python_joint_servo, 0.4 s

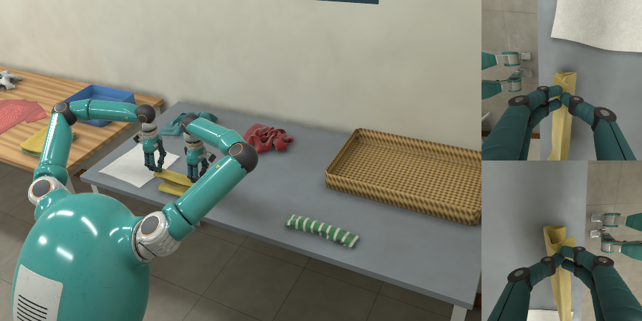R joints 143 63 -91 106 115 -86 -109, 477 -102 112, -1 1 -100, -100 1 1, 0, tips 0 -5 143, 12 6 144, -12 6 145. L joints 145 61 -94 105 -64 84 70, 479 94 113, 0 -1 -100, 100 0 0, 0, tips 0 6 143, 12 -7 144, -12 -7 144. Torso joints 330. Base. Camera -638 -1022 1153, 69 45 -56, 49 -87 -10
right.servo_j([2.487, 1.101, -1.596, 1.844, 2.010, -1.492, -1.908])
right.gripper.move(0.000)
right.move_thumb(0.000, -0.005, 0.143)
right.move_index(0.012, 0.006, 0.144)
right.move_middle(-0.012, 0.006, 0.145)
left.servo_j([2.528, 1.072, -1.640, 1.830, -1.118, 1.467, 1.230])
left.gripper.move(0.000)
left.move_thumb(0.000, 0.006, 0.143)
left.move_index(0.012, -0.007, 0.144)
left.move_middle(-0.012, -0.007, 0.144)
torso.move(0.330)
base.move(0.000, 0.000, 0.000)

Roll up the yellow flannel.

right.servo_j([2.549, 1.078, -1.550, 1.711, 2.072, -1.614, -1.970])
right.move_thumb(0.000, 0.012, 0.133)
right.move_index(0.012, -0.008, 0.137)
right.move_middle(-0.012, -0.010, 0.137)
left.servo_j([2.603, 1.051, -1.616, 1.696, -1.046, 1.580, 1.158])
left.move_thumb(0.000, -0.011, 0.133)
left.move_index(0.012, 0.007, 0.138)
left.move_middle(-0.012, 0.006, 0.138)
torso.move(0.331)
